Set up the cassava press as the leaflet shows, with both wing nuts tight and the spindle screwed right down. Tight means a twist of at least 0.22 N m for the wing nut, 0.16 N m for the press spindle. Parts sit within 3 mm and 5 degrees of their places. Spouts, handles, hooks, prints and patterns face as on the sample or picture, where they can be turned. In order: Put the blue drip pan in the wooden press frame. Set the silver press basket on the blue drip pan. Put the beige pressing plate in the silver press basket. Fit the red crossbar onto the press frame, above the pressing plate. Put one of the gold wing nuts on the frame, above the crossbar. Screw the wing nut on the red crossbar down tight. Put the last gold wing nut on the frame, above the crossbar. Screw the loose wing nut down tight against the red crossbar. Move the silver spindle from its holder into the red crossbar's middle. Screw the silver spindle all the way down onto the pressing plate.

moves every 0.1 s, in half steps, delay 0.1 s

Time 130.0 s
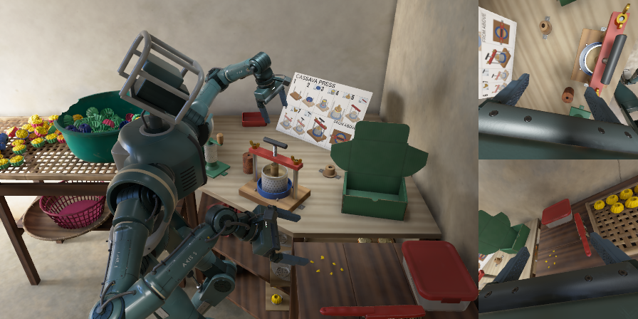C532 R530675432586548517503528404110e426679384 L529670598529595510435527429100e472652645

hold
hold
hold
hold
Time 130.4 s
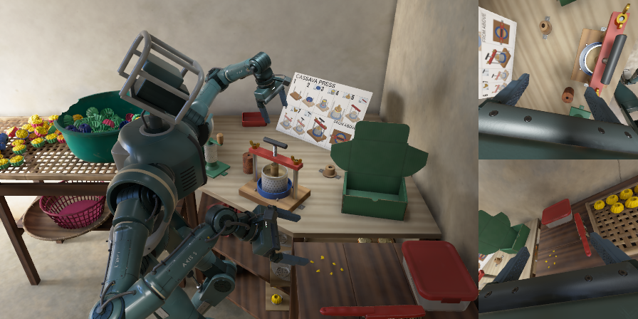C532 R530675432586548517503528404110e426679384 L529670598529595510435527429100e472652645

done
